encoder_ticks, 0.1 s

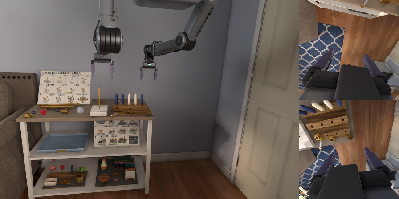R joints 25 -10 -21 60 -2 -86 26, 533 -33 1019, 0 0 -100, 0 -100 0, 94. L joints -27 -3 6 126 3 -99 -10, 275 280 1073, 0 0 -100, 0 -100 0, 94. Torso joints 730. Base. Camera -890 216 1225, 95 -18 -24, -17 -98 5
2328,1935,1810,2727,2020,1068,2339,94,1745,2018,2118,3479,2080,921,1940,94,730,0,0,2048

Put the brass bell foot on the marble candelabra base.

2328,1935,1810,2727,2020,1068,2339,94,1746,2019,2121,3473,2080,932,1938,94,730,0,0,2048
